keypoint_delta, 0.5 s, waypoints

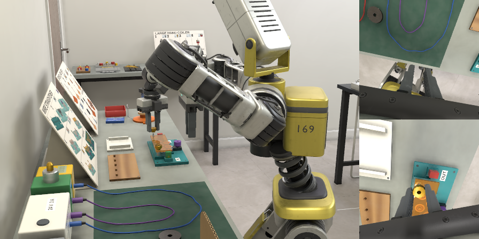R -109 512 1667, 0 100 0, 84 0 55, 25. L 26 381 1202, 0 100 0, -18 0 98, 21. Base. Camera 1413, 0 28 96, 100 1 0

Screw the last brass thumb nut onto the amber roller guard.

R500506498520499514480500488 L500500500 B500500500
